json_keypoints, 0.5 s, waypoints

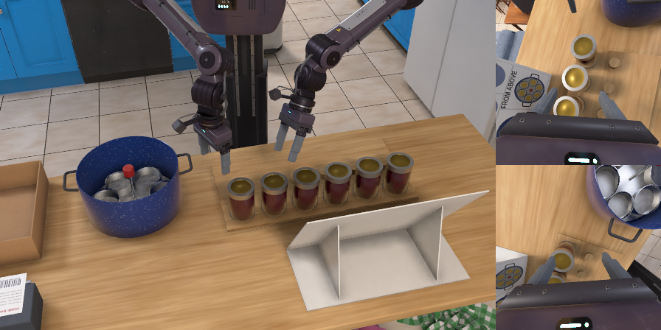R 592 -33 196, 0 0 -100, -77 -63 0, 90. L 534 150 178, 43 -29 -85, -86 -41 -30, 80. Base. Camera 1666 139 1115, -75 -6 -66, -6 100 -3
{"right": {"points": [592.4, -33.6, 316.2, 634.9, 1.5, 196.2, 549.8, -68.0, 196.1]}, "left": {"points": [482.1, 185.2, 280.8, 490.8, 129.5, 163.6, 577.3, 170.8, 193.3]}, "base": [0.0, 0.0, 0.000]}

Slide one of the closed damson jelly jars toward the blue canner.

{"right": {"points": [586.9, -24.9, 325.7, 573.5, 28.2, 205.7, 600.6, -78.2, 205.8]}, "left": {"points": [412.5, 124.4, 235.1, 473.8, 39.9, 157.5, 522.9, 127.0, 166.3]}, "base": [0.0, -0.1, 0.000]}
